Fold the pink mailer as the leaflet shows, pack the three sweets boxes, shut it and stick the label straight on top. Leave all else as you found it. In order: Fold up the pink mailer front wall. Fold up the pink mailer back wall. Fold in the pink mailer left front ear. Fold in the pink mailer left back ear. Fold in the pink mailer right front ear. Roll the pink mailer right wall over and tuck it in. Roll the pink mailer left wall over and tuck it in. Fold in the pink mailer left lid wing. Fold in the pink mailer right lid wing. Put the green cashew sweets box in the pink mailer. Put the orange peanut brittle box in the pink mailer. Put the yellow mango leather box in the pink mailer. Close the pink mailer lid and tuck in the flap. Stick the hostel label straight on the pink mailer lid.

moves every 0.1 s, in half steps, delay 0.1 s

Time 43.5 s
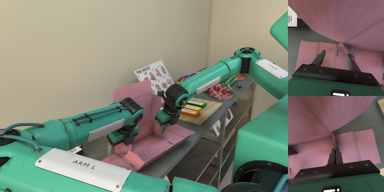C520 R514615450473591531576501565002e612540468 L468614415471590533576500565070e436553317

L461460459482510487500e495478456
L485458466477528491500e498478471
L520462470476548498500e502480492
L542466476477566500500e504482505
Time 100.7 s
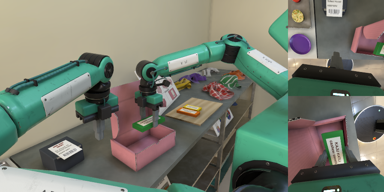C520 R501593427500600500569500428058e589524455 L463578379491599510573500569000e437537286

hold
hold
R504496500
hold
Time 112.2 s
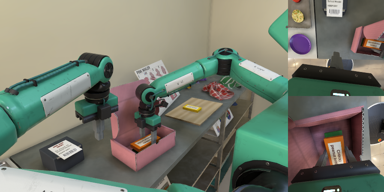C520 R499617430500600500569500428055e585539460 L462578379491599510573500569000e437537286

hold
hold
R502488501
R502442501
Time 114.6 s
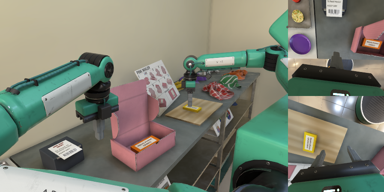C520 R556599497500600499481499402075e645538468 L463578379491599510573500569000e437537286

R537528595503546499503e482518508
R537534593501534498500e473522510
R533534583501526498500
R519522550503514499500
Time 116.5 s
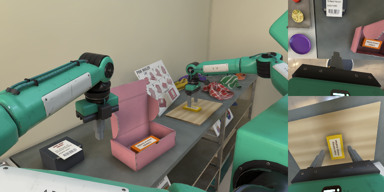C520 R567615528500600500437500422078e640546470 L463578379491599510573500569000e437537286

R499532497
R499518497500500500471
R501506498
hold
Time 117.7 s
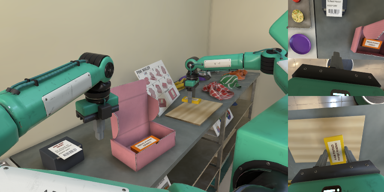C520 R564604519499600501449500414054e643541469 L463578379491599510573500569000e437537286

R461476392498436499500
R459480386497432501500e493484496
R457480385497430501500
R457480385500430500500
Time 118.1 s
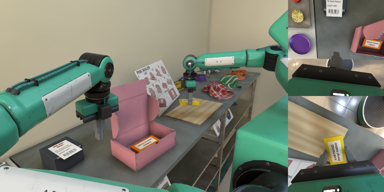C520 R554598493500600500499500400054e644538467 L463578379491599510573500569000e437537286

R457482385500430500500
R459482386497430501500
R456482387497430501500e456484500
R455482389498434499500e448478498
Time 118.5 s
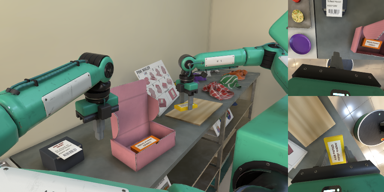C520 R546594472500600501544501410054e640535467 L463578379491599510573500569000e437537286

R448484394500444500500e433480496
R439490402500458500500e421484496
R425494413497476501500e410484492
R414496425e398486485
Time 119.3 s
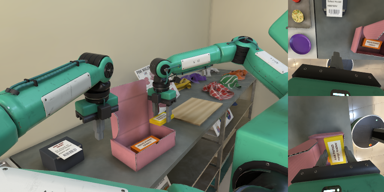C520 R511592433501600500575499434054e603527462 L462578379491599510573500569000e437537286

R441502466
R481500489499504502500
hold
hold
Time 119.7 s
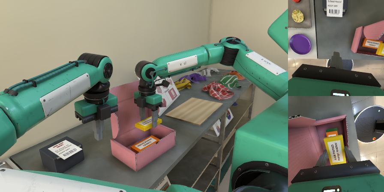C520 R500593427500600500570500428054e589527457 L462578379491599510573500569000e437537286

hold
hold
R503498502
hold
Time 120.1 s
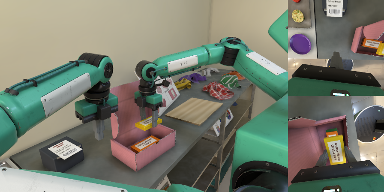C520 R500593427500600500570500428054e589527457 L462578379491599510573500569000e437537286

hold
hold
hold
R496536507
R489574515
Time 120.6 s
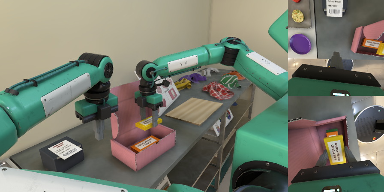C520 R501593428500600500570500428054e589527457 L462578379491599510573500569000e437537286

R490590513
R497584505e483538506
R503556499
R504526498502500501512
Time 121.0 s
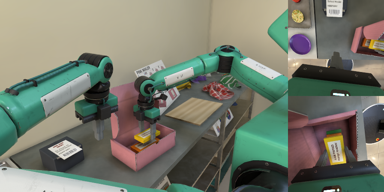C520 R498611430500600499570499428054e585536459 L462578379491599510573500569000e437537286

R503508499
hold
R502498501
R503490499 L501500503500504500500
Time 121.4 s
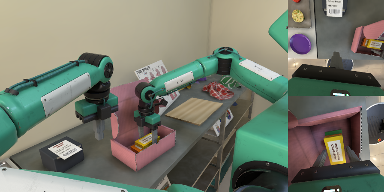C520 R498614430500600500570500428066e585537459 L462578379491599510573500569000e437537286

R503450499 L499506513503528499500
R504406498 L497512526506552497510
R514388487 L495514532506562494507e492522509
R523390481500498500504 L494514534507564492500e493522512
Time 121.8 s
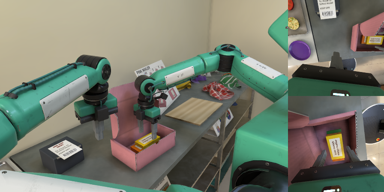C520 R499604430500600500570500428066e586533458 L462579382495599514585497553000e436539287

R520382498503488502500 L495516532507564495500e494522515
R512372516506478506503 L495516532507566495504
R508370526506472506500 L495514532507566495500
R507374527507470504505e517456482 L495514532506564494503
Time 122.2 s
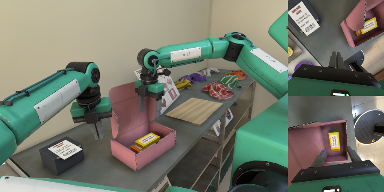C520 R502578429497600503576504435074e593522456 L460583389507598518599491506006e435544289

R496384530507472504500 L495516529506562494500
R483400537505474503506 L494516527507558495500
R461434547503478499500 L494516527506552494500
R442464557502482497506 L494518531504548493500
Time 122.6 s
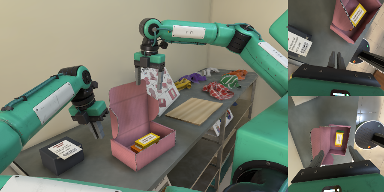C520 R500553436493600506588509453085e595514452 L458587395520597515591487460008e434549296

R429482563500482496500 L489528542503550490500e503518559
R426488564498484496507 L486538552500550488503
R428492560498486496500 L484544560496534486503
R436494555499486497500 L485548563494516487503
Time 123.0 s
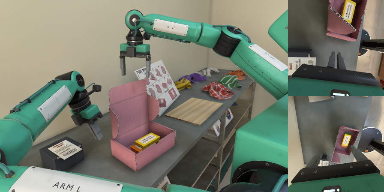C520 R488548447495600505593506464097e579517445 L456592403530595509572483433008e434554308

R455494539501490498500 L483554566492508486489
R481498517 L480558574488506484500
R498500503502498501500 L486548561489506487500
R505500503 L496522530
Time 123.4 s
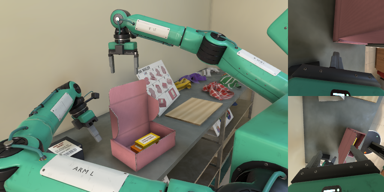C520 R475546457497600503596504472098e564521436 L451605419544590497559469425000e439562328

L500502504e506498513
hold
hold
hold
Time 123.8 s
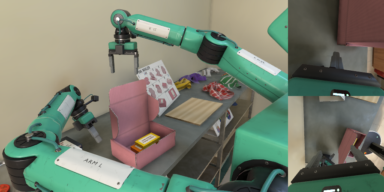C520 R475546458496600504596504473098e564520436 L450608423546589494557466425000e441563334

hold
L504498500
R506498497 L507496500
hold
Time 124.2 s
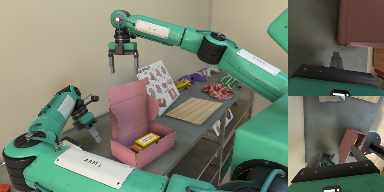C520 R475546458496600504596504473098e564521436 L450609423546589494557466425000e441563334

L503496499
R504500500
hold
R505502499
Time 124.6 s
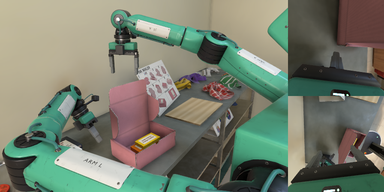C520 R475546458496600504596504473098e565521436 L450608423546589494557466425000e441563334

R508516493
R510532490
R509532492
R507522495
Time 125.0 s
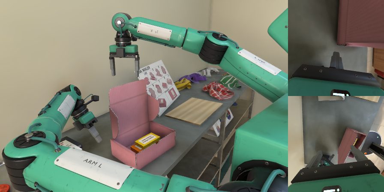C520 R476550457496600504596504473098e567521439 L450608423546589494557466425000e441563334

R516512484
R528508472
R530510471502500504500
R527512474505500507500e542490524
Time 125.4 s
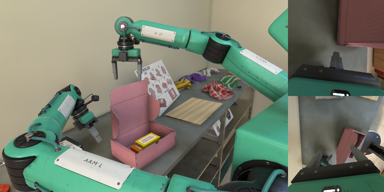C520 R480553453497600504596504473098e572521443 L451608423546589494557466425000e441563334

R523514476510500510500
R519514479513498514500
R517516482514498515500
R516518484514500515500
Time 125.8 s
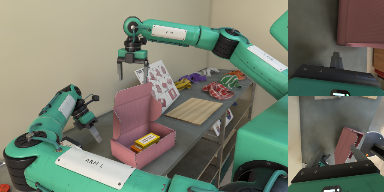C520 R485553448491599510596511473098e581518447 L451608423546589494557466425000e441563334

R517526482515500518500
R519538479517500519500
R519550479513500514500
R519552479503500506500
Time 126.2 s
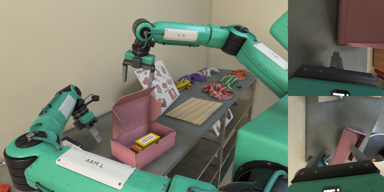C520 R490557443482596520594523475098e590516451 L451608423546589494557466425000e441563334

R513556485493500496500
R507560492485500489500
R499554497486500488500
R497540501491500492467e482522503
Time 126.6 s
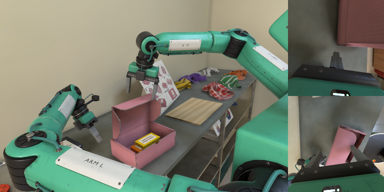C520 R492567441483597518594521474098e592520455 L451608423546589494557466425000e441563334

R498520499
R501506498
R501502498
R504504498 L507500504
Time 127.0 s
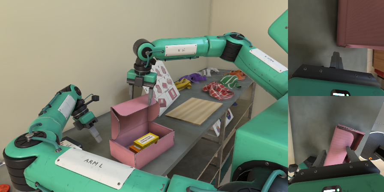C520 R492574441488599512595514473068e590523455 L451608424546589494557466425000e441563334

R515516486 L535508532
R527528474 L566516559500498500500e529510558
R531534470507498508500 L584520571e537510568
R532536468514498515500 L585518570e542506568
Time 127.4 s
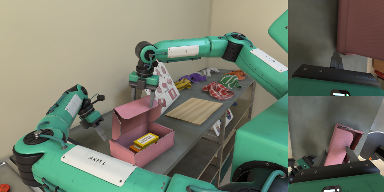C520 R495577438488599512595515473065e592523456 L458610430546589494557466425000e444564340

R532536468518500517500 L585514561
R529540470516500516500 L579508550
R525544473516500516500e513496505 L557504528
R520548477516500516500e505496503 L531504506
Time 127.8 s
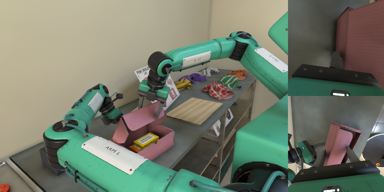C520 R501584431477594524593529476066e598522458 L476613443546589494557466426000e452565353

R516550479517498514500 L511500497
R513550482517498514500
R509540489515500513500
R507530492
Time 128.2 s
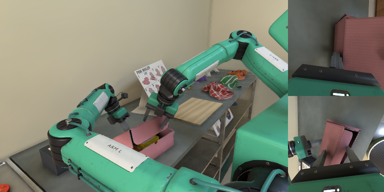C520 R505594427466587535589542480066e599521458 L479614445545589495558466426000e453565354

R508524493486498485500
R509520492462498462500
R508516493454500452500
R508516493454500452500
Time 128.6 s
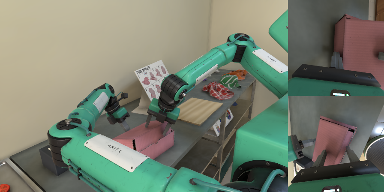C520 R507599425475593526592532477065e597525459 L479614445545589495558466426000e453565354

R508518493458500460500
R506520494468500468500
R505520496478498478500
R504518498486500485500
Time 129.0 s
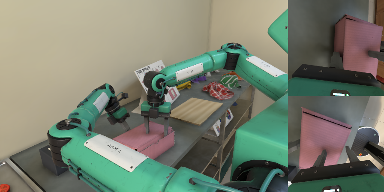C520 R508602424500600499596499472065e592534461 L479614445546589495558466426000e453565353

R503514499
R501508498 L502500497
R501508498
hold
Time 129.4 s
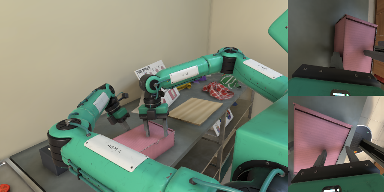C520 R508605424509599490596488473064e590537461 L480614445546589495558466426000e453565353

hold
R501480514506504506495 L476460489
R499454534510512510475e526468499 L453420478
R500452569503524506500 L445404459506498510500
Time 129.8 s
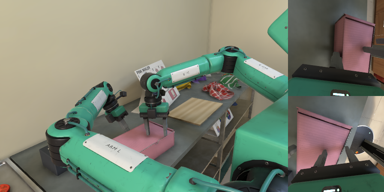C520 R508603427506600493595492470051e591536461 L476609443546589495558466426000e453564353

R502468596495536497480 L449416441510496519500e462446434
R503480610490540494500 L449432424516492532500e451442398
R503480615488540493480 L450448414523488541500e449450380
R502478612488542493500 L455466421524486546500e461460387
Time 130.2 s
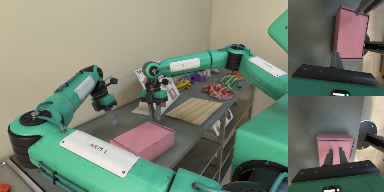C520 R508596448505599487584489447011e598534463 L464592430528596506566485426000e444552337

R503478603490538494500 L457484438524486546510e474470404
R503488564496524495500 L456500449525486549506
R501498522 L447508451526486552505
R501498498 L438510443527486553500
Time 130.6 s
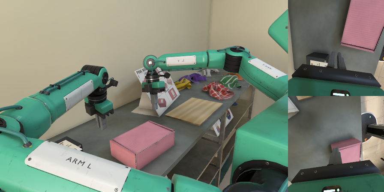C520 R508593465505598480570482431000e599537464 L455590418496597524572519433009e437545314

L429512436527484553519
L421514429527484553500e491514407
L422514432527486550500
L453508457516492532500
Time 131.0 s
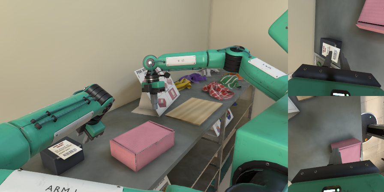C520 R508593465505598481570483431000e598537464 L437593403452577542561563452026e434546294

L486502485
hold
hold
hold
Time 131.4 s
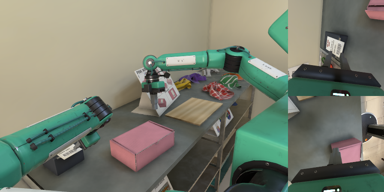C520 R508593466505598481570483431000e598537464 L433594399444571544555571456026e434549287

hold
R501498498
R501496498
hold
R501498498
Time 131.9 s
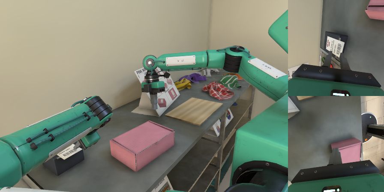C520 R508592465505598481570483431000e598537464 L433594399444571544555571456026e434549287

hold
hold
L497524498
L492550498500498500500
L486556504
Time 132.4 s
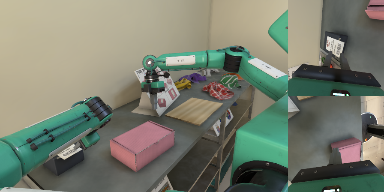C520 R508592465505598481570483431000e598537464 L433596399444571544555571456026e434550287

L483546509
L480526514
L481508517
L487492511
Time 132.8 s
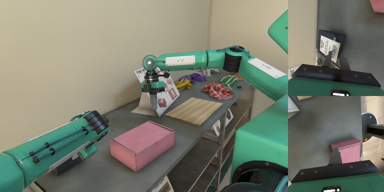C520 R507592465505598481570483431000e598537464 L429606401444571543556570456026e433555289

L495482504e501486505
L497478501e502484501
L497482501502500501489e501494503
L496488502
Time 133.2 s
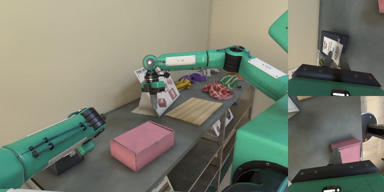C520 R508592465505598481570483431000e598537464 L427603403444571543556571456026e433553289

L496490502500500500484
hold
L502498501500500500493
hold
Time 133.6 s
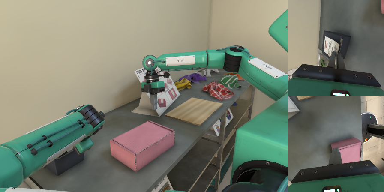C520 R507593465505598481570483431000e598537464 L426602404444571543556571456007e433552289

L504496498
L500484500
L496470502
L495456504
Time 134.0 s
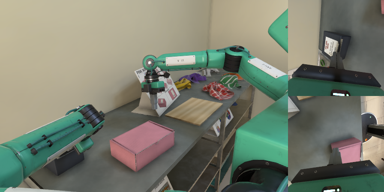C520 R507592465505598481570483431000e598537464 L426601404444571544556571456000e433552289

L494448506
L496440507
L502436504
L521434508e507468516
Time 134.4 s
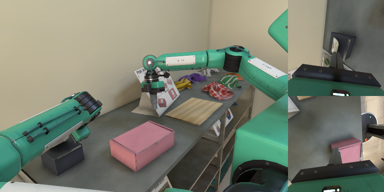C520 R507592465505598481570483431000e598537464 L424592405444571544556571457000e434548290

L547438515500502500500
L583460532499504502500
L612486546499506502500
L625500551500506500500e514474589
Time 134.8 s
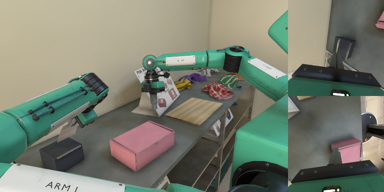C520 R508592465505598481570483431000e598537464 L434579409445571544555571456000e435542295

L626500550500506500500e521472595
L624498549500506500500e526476598
L624500549500506500500e533480602
L624500549500506500500e540482604
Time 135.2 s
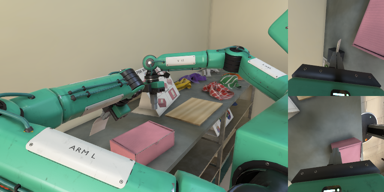C520 R508592465505598481570483431000e598537464 L461579420447571547553571453000e440536315

L626498550500506500500e547484606
L626498550500506500500e554484603
L615500545500506500500e558490596
L573500526e535494555
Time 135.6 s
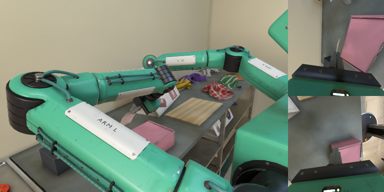C520 R508592465505598481570483431000e598537464 L485579429448571549551571451000e451531338

L526500508501502498500e511502518
L499498497
hold
L499498497500502500500
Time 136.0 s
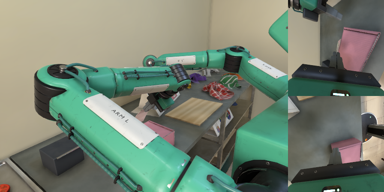C520 R508592465505598481570483431000e598537464 L497579434450571550550571450000e456530345

hold
L500510496
L501534491500498500500
L507546483
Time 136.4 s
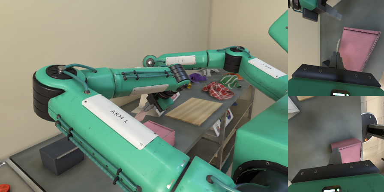C520 R508592465505598481570483431000e598537464 L497579434450571550550571450000e455531345

L518544476
R488502477 L525540473
R462512441500498500500 L526544476
R442522416 L518544480
